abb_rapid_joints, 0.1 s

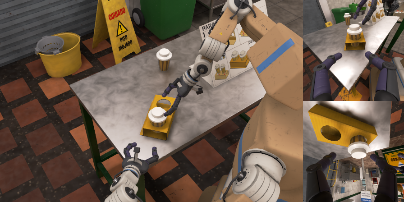R joints 119 16 -110 116 -55 -14 70, 444 -55 137, 48 29 -83, -50 87 2, 89, tips 0 -53 146, 0 52 147. L joints 36 41 -21 94 -69 17 128, 436 151 99, 19 -92 -34, -98 -20 -2, 59, tips 0 38 146, 0 -38 146. Torso joints 444. Base. Camera 71 785 1126, 32 -61 -73, -89 -45 -1
T_ROB_R: MoveAbsJ [119.4,15.9,-109.7,116.2,-55.1,-13.8,70.5], vmax, fine, tool0;
T_ROB_R: g_MoveTo 89.3;
T_ROB_R: Set_thumb [0.0,-53.4,145.9];
T_ROB_R: Set_index [0.0,52.5,146.8];
T_ROB_L: MoveAbsJ [35.9,41.3,-21.0,94.4,-69.4,16.5,128.1], vmax, fine, tool0;
T_ROB_L: g_MoveTo 59.4;
T_ROB_L: Set_thumb [0.0,38.3,145.9];
T_ROB_L: Set_index [0.0,-37.7,146.2];
Set_torso [443.6];
Set_base [0.0,0.0,0.0];

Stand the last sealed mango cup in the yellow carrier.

T_ROB_R: MoveAbsJ [124.7,22.2,-109.4,117.6,-57.9,-7.1,71.4], vmax, fine, tool0;
T_ROB_R: g_MoveTo 90.0;
T_ROB_R: Set_thumb [0.0,-53.2,145.9];
T_ROB_R: Set_index [0.0,52.9,146.8];
T_ROB_L: MoveAbsJ [36.0,41.4,-21.0,94.5,-69.5,16.5,128.2], vmax, fine, tool0;
T_ROB_L: g_MoveTo 59.8;
T_ROB_L: Set_thumb [0.0,38.4,145.9];
T_ROB_L: Set_index [0.0,-38.0,146.3];
